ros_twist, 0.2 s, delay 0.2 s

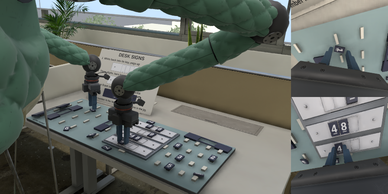R 477 -277 40, 0 0 -100, -50 -86 0, 21. L 798 -72 42, -1 0 -100, -84 -55 0, 42. Camera -483 -436 560, 94 8 -34, 9 -100 3

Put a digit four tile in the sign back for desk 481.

right_twist: {linear: {x: 0.000, y: 0.000, z: 0.000}, angular: {x: 0.00, y: 0.00, z: 0.00}}
right_gripper: {position: 0.015}
left_twist: {linear: {x: 0.002, y: 0.003, z: -0.012}, angular: {x: 0.00, y: 0.00, z: 0.00}}
left_gripper: {position: 0.042}
